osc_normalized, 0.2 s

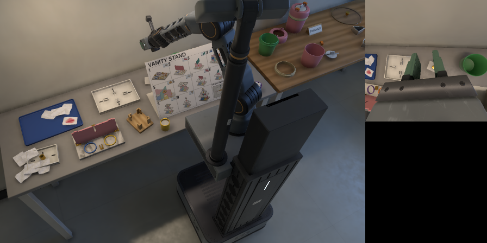R 597 215 257, 73 20 -66, 23 -97 -5, 30. Base. Camera -535 555 1219, 53 -26 -81, -42 -91 1

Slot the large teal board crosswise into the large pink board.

[0.047, -0.297, -0.065, -0.013, 0.015, -0.226, 0.37, 0.000, 0.000, 0.000]
